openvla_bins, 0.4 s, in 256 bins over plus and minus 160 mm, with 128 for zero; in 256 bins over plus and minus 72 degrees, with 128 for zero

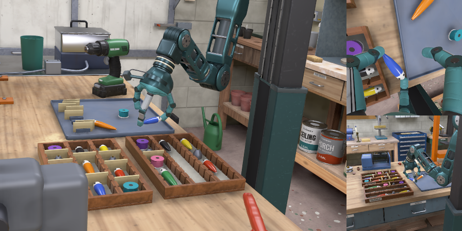R -79 -4 1355, -29 80 52, 32 -44 84, 82, tips 0 -50 153, 40 23 152, -44 25 153. Base. Camera 490, 8 -95 -30

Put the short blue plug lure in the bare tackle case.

161 154 54 128 88 114 137 128 128 128 129 129 128 128 128 128 128 128 128
